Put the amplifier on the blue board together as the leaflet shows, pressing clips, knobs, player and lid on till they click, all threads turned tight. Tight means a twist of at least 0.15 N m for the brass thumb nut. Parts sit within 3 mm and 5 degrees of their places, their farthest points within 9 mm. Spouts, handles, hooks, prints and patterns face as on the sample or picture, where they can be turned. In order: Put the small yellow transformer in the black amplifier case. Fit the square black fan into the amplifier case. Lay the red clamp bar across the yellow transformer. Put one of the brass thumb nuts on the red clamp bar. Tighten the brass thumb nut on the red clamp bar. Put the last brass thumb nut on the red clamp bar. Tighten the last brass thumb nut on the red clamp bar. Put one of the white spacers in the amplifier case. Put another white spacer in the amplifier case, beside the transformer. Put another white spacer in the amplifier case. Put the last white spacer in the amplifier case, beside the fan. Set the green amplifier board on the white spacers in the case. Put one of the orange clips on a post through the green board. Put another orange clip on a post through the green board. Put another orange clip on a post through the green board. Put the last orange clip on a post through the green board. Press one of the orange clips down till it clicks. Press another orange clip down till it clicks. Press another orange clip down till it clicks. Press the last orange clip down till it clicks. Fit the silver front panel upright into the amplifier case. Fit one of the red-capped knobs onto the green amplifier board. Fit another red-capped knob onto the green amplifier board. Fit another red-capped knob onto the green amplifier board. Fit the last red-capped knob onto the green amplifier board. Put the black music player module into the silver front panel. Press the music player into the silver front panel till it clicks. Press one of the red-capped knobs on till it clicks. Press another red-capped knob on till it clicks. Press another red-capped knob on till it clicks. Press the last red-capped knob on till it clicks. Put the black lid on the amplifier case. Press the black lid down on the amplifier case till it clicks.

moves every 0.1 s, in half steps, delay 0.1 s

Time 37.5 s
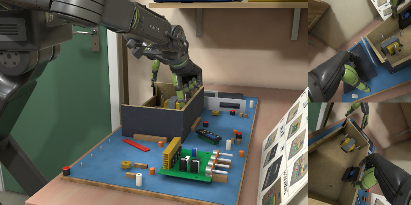C516 R522566488517598494534500594038t515510624i515583626m506543574r490540565l478539557e464494411 L512570564517598495406518529096t515512623i521394624m504394625r487393622l472396602e458491638

R498466498
R498460498l500500502e500474498
R498468500l500500501
R498482500
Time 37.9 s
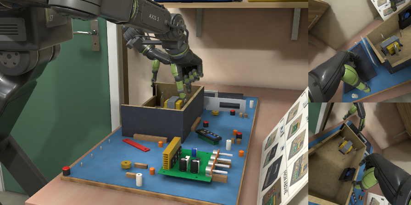C516 R522559488517598494534500594037t515511624i515583626m506543574r490540566l479539559e464489410 L512570564517598495406518529096t515512623i521394624m504394625r487393622l472396602e458491638

R498492498
R498496498
hold
hold
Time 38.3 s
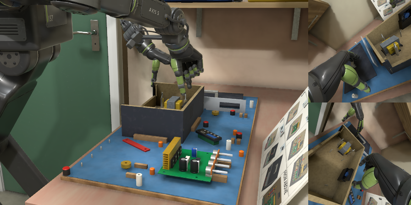C516 R522557488517598494534500594037t515511624i515583626m506543574r490540566l479539559e464489410 L512569564517598495406518529096t515512623i521394624m504394625r487393622l472396602e458491638

Rt500499500i500501500
Rt500495501i500507501
Rt500487500i500515500
Rt500481499i500519498
Rt500483498i500515497
hold
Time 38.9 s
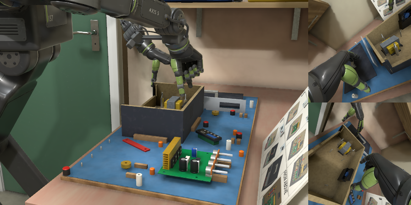C516 R522557488517598494534500594063t515494625i515601625m506543574r490540566l479539559e464489410 L512569564517598495406518529096t515512623i521394624m504394625r487393622l472396602e458491638

hold
hold
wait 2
Rt500508501i500486502
Rt500511501i500482498
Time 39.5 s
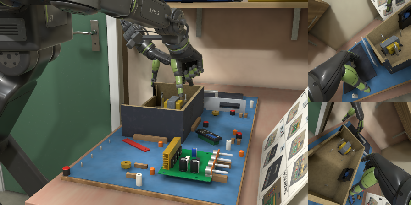C516 R522557488517598494534500594071t515488623i515605624m506543574r490540566l479539559e464489410 L512570564517598495406518529096t515512623i521394624m504394625r487393622l472396602e458491638

Rt500513500i500485495
Rt500511496i501486483
Rt500512490i501489486
Rt501512484i501490491
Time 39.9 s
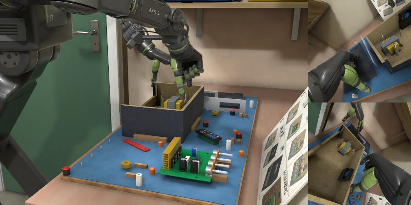C516 R522557488517598494534500594041t515505622i516580613m506543574r490540566l479539559e464489410 L512570564517598495406518529096t515512623i521394624m504394625r487393622l472396602e458491638

Rt501510487i501491498
Rt501512492i501494499
Rt499503499i500499499
Rt500503499i501495499m500500498r500500499l500500499
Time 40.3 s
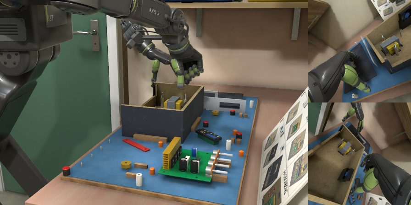C516 R522557488517598494534500594021t516520607i517570608m506543574r490540566l479539559e464489410 L512569564517598495406518529096t515512623i521394624m504394625r487393622l472396602e458491638

Rt500502499i500499500m500501500r500500501l501500500
Rt501503499
Rt501501499i500500501m500500501r500500501l500500501
Rt501504499i501496499m500500499r500500498l500500499
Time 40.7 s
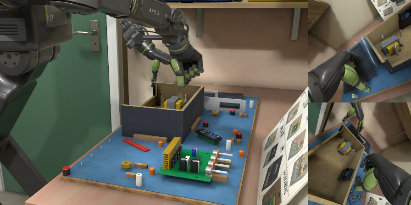C516 R522557488517598494534500594019t517523606i517569608m506544574r490540567l479539560e464489410 L512569564517598495406518529096t515512623i521394624m504394625r487393622l472396602e458491638

Rt500501500i500499500m500499500r500500499l500501500
Rt500501501i500502500l501500500
Rm500500501r500500501l500500501
hold
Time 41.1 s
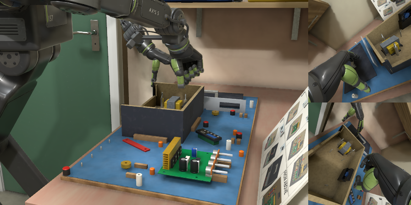C516 R522557488517598494534500594016t517525607i517569608m506543574r490540566l479539559e464489410 L512569564517598495406518529096t515512623i521394624m504394625r487393622l472396602e458491638

R498494498
R496484497
R493478495502502502500
R484488486503506505500
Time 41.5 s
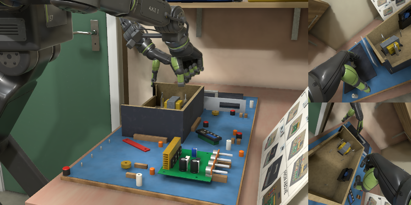C516 R521555488516599494535500594017t517525607i517569608m506544575r490540566l479539560e463488409 L512570564517598495406518529096t515512623i521394624m504394625r487393622l472396602e458491638

R473502474505512507500
R457514460509520511500
R445520446510524514500
R436524436510526516500
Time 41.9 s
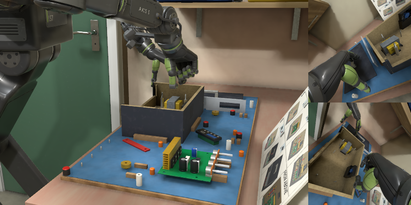C516 R513557480508600498547498588017t517525607i517569608m506544575r490540566l479539560e455489401 L512570564517598495406518529096t515512623i521394624m504394625r487393622l472396602e458491638

R433526434510526516500
R431526434512526516500e422504451
R435526434512526516500
R440528439510526516500
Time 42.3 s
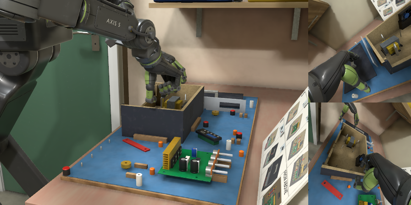C516 R499563466497600506564497577017t517525607i517569608m506544575r490540566l479539560e439491390 L512569564517598495406518529096t515512623i521394624m504394625r487393622l472396602e458491638

R445530448510526516500
R459524464508520513500
R473522478505514509500
R485526490503506505500
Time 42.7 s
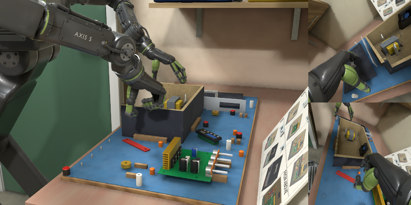C516 R489569457490599513575499566017t517525607i517569608m506544575r490540566l479539560e427493386 L512569564517598495406518529096t515512623i521394624m504394625r487393622l472396602e458491638

R492526497
R498516500
hold
hold
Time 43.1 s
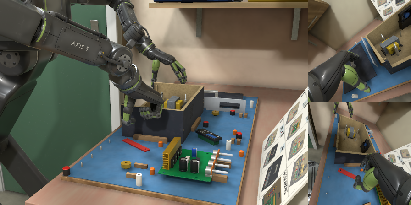C516 R488573457489598514575500566017t517525607i517569608m506544575r490540566l479539560e428494386 L512569564517598495406518529096t515512623i521394624m504394625r487393622l472396602e458491638

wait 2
R500500500498502500500
R500504502
R498512502
R498520502
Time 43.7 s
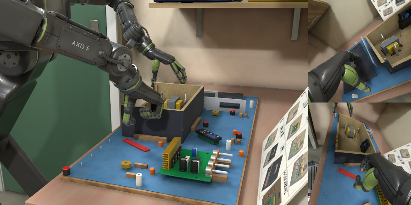C516 R489574457489599513576500565017t517525607i517569608m506544575r490540566l479539560e428495386 L512569564517598495406518529096t515512623i521394624m504394625r487393622l472396602e458491638

R500528500
R500536500
R498540500
R498540502
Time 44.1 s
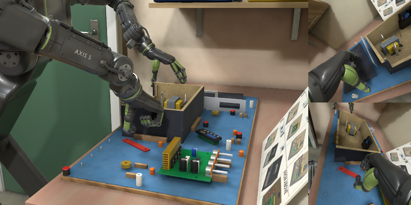C516 R489581457489599513576500565017t517525607i517569608m506544575r490540566l479539560e431498388 L512569564517598495406518529096t515512623i521394624m504394625r487393622l472396602e458491638

R498540500
R498538500e519510509
R498528500e513506506
R500516500
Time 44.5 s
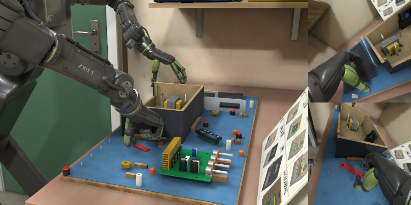C516 R488590457489599513576500565017t517525607i517569608m506544575r490540566l479539560e434501389 L512570564517598495406518529096t515512623i521394624m504394625r487393622l472396602e458491638

R498508500
hold
hold
Rt500505500i500495500
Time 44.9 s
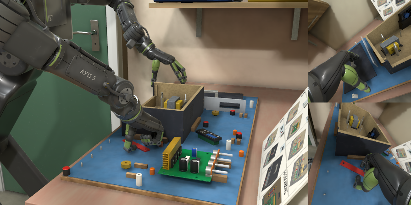C516 R489592457489599513576500565017t517525607i517569608m506544575r490540566l479539560e434501389 L512569564517598495406518529096t515512623i521394624m504394625r487393622l472396602e458491638

hold
Ri500495500
Ri501495500
Rt501501499i501495500
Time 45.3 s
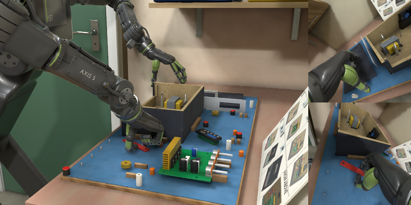C516 R489592457489599513576500565009t517530607i518563608m506544575r490540566l479539560e434501389 L512569564517598495406518529096t515512623i521394624m504394625r487393622l472396602e458491638

Rt501502499i501495500
Rt500503500i500495500
Ri500495500
Rt500501499i500498499m500500499r500500499l500500499
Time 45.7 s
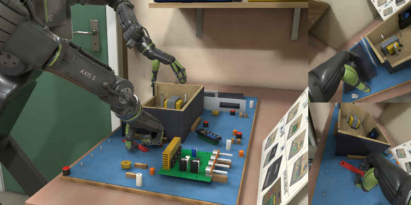C516 R489591457489599513576500565006t517531607i518559609m506544575r490540566l479539560e434501389 L512569564517598495406518529096t515512623i521394624m504394625r487393622l472396602e458491638

R498500500500500502500t501504497i501496497m500500497r500500497l500500497
Rl501500497
Rm500500497r500500497l501501497
Rt500503498m500500497r500500497l501501498
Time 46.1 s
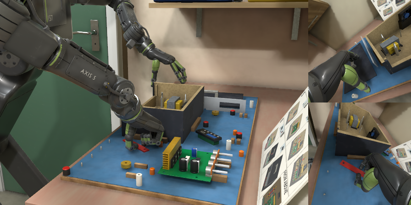C516 R489591457488598513576501565005t518532607i518560608m507544571r490540563l479540557e434501389 L512569564517598495406518529096t515512623i521394624m504394625r487393622l472396602e458491638

Rm500500497r500500497l501500498
Rt499503498m500500497r500500497l500500498
hold
R498498500500498500500m500500497r500501497l500500498
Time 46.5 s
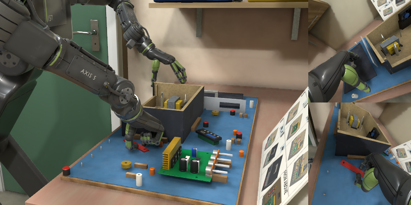C516 R489591457488598513576501565005t518532607i518560608m507544568r490540560l479540554e434501390 L512569564517598495406518529096t515512623i521394624m504394625r487393622l472396602e458491638

R498498498500494500500
R497498495498488500500m500500497l500501498
R497498493500484500500r499501498
R497498493500484500500
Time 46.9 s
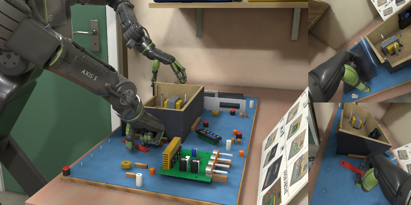C516 R488591456487598511571501571005t518532607i518560608m507544564r490541557l478541552e435500390 L512569564517598495406518529096t515512623i521394624m504394625r487393622l472396602e458491638

R499498494500482498500m500501498r500501499l500501499
R497496493500480498500
R497496493500480500500
R497498493500480500500
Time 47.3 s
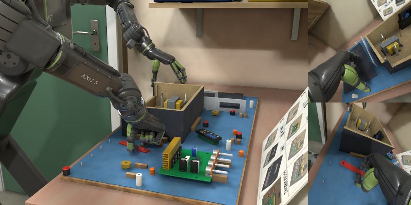C516 R488591454486599510560501580006t518532607i518560608m507545562r490542556l478542551e435502390 L512569564517598495406518529096t515512623i521394624m504394625r487393622l472396602e458491638

R497500493500480500500
R497498492500482500500
R497498492500482500500
R497498493500480500500
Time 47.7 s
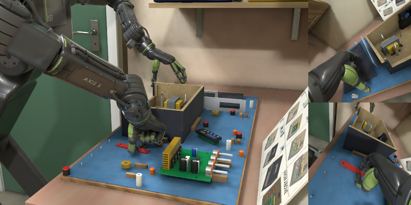C516 R488591453484598508548501588006t518532607i518560608m507545562r490542556l478542551e435503390 L512569564517598495406518529096t515512623i521394624m504394625r487393622l472396602e458491638

R499498494500480500500
R499498492500482500500e513500506
R497498492500482500500
R497498492500480500500
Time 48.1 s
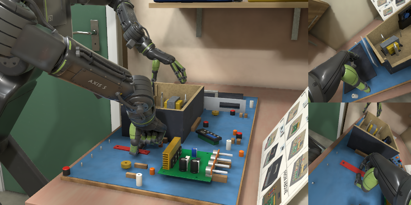C516 R488591451483598505535501594006t518532607i518560608m507545562r490542556l478542551e437504391 L512569564517598495406518529096t515512623i521394624m504394625r487393622l472396602e458491638

R497498493500480500500
R497498493500482500500
R497498493500482500500
R497498492500482500500
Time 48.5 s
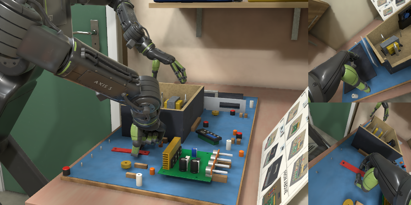C516 R487591449483598503521501598006t518532607i518560608m507545562r490542556l478542551e439505392 L512569564517598495406518529096t515512623i521394624m504394625r487393622l472396602e458491638

R497498493500482500500
R497498493500484500500
R497498495500488500500
R496498497498492500500
